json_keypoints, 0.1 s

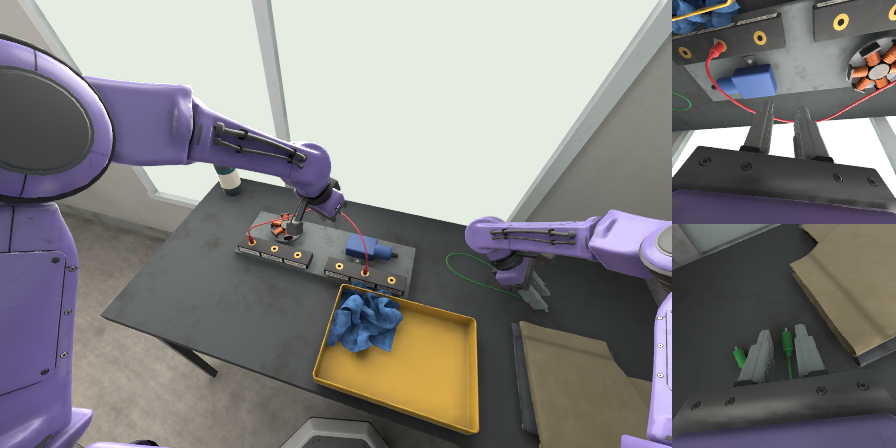R 460 -455 756, -41 -70 -58, -87 50 0, 29. L 565 46 882, 28 -19 -94, 57 82 0, 28. Base. Camera 128 5 1371, 65 4 -76, 7 -100 0
{"right": {"points": [508.8, -370.3, 826.1, 481.3, -466.8, 755.8, 439.1, -442.5, 755.9]}, "left": {"points": [531.1, 69.2, 994.6, 578.8, 65.8, 882.0, 551.6, 26.4, 881.8]}, "base": [0.0, 0.0, 0.000]}

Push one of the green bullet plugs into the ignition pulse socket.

{"right": {"points": [506.5, -376.0, 807.5, 477.5, -472.0, 737.3, 435.7, -447.1, 737.4]}, "left": {"points": [531.4, 69.4, 994.5, 579.0, 66.1, 881.8, 551.8, 26.7, 881.7]}}
